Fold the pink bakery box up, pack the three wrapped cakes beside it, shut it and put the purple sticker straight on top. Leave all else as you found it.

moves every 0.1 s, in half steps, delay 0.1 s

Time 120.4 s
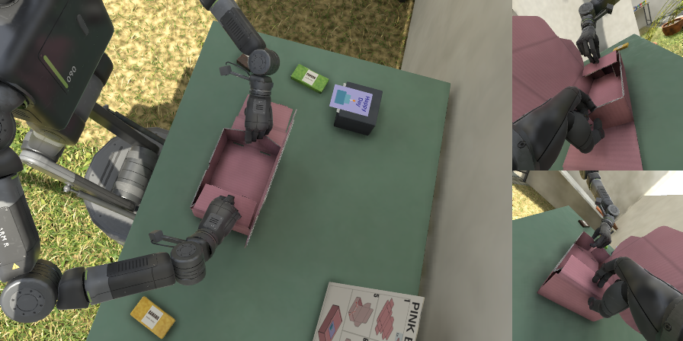C571 R490768310522594525536468588028t513525624i523568625m506566623r490541562l479540556e400717261 L506780369485595471498529596000t517463606i519449608m506455563r490457556l478458551e470726466

R498506502537498503500t502492501i500509501r500500502l500499502 L496516499
R503504495537500503500t502495501i500505501r500500502l500500502
R503504492535500501500i500501500r500499501
R501504492528500496500
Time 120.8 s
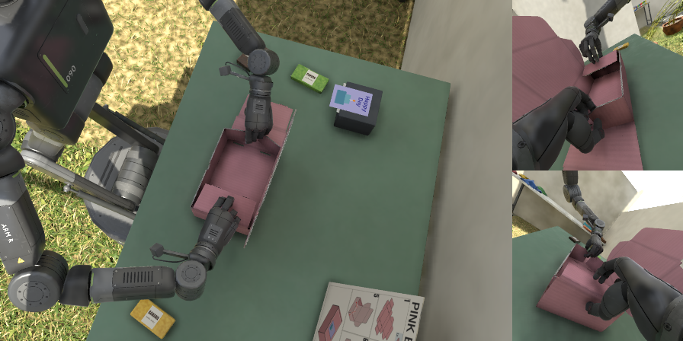C571 R489768311520585549536447577047t515515625i524577626m506576625r490541565l479539559e400723265 L506780369486595471498530596000t517463606i519449608m506455563r490457556l478458550e470726466

R499504494520500495500t501501500r500499501
R499504496510500497500
Rt501502499
hold
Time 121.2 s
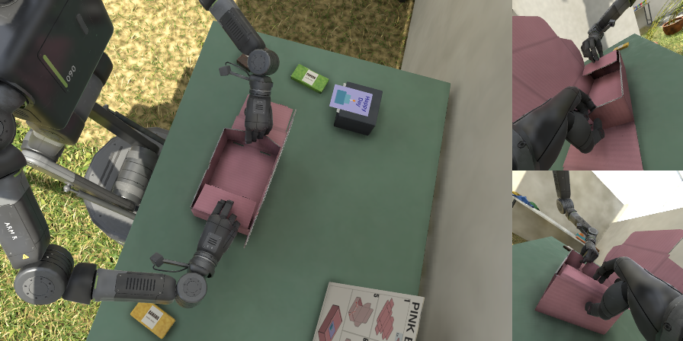C571 R489769310522578559534437570046t516515625i524576625m506576625r490540566l479539560e401727269 L506780369486595470498530596000t517463606i519449608m506455563r490457556l478458550e470726466

Rt500503499
Rt500503500
hold
R502498500t500503500
hold
Rt499504500
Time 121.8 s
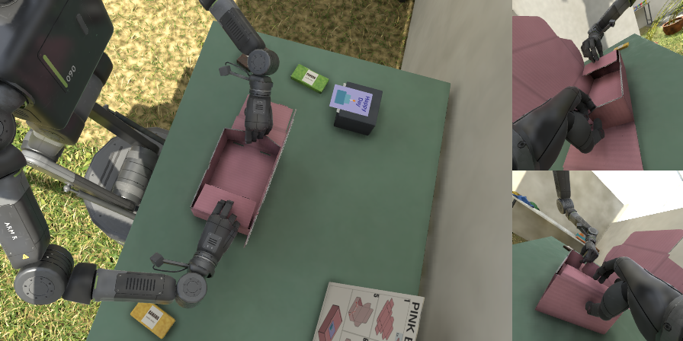C571 R489769310522578559534437570046t516516624i524576625m506576625r490540566l479539560e401727269 L506780369486595470498530596000t517463606i519449608m506455563r490457556l478458550e470726466

R502500500
hold
R502500500498500500500t500502500i500498500m500498500
R501502504488500504500t500500501i500495500m500496500 L495516497
